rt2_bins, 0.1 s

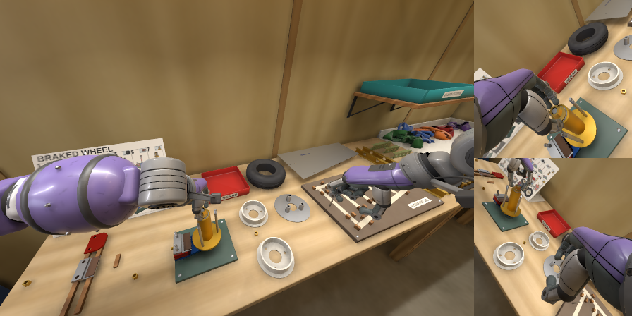R 419 -263 1067, 0 0 -100, 70 71 0, 20, tips 17 23 106, 17 71 107, 6 43 74, -10 40 66. L 453 108 1007, 0 0 -100, -100 -1 0, 28, tips 15 -25 124, 24 -68 125, 6 -69 126, -10 -40 66. Base. Head 1 33. Camera 159 2 1374, 84 2 -54, 2 -100 0

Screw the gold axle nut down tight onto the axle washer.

0 128 128 128 128 128 128 202 128 128 128 128 128 128 128 128 128 128 128 128 128 127 127 127 128 127 203 128 126 128 128 130 128 128 130 128 128 128 128 128 128 128 128 128
